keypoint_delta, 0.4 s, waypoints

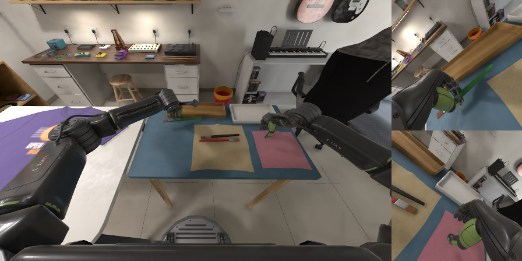R 337 483 415, 0 100 -3, 2 3 100, 42, tips 15 18 124, 21 75 125, 4 75 125, -12 76 122, -27 78 109. L -89 491 516, -1 100 0, -2 0 -100, 8, tips 15 -35 124, 21 -60 126, 4 -57 125, -13 -54 121, -28 -54 109. Base. Head 0 49. Camera 1333, 0 75 66, 100 0 0

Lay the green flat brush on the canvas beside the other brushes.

R553500491501502511501499502t500500500i500501500r500500500 L591501452502500508503500491t501493497i500504498m500502499r500501500l500500500 B500500500
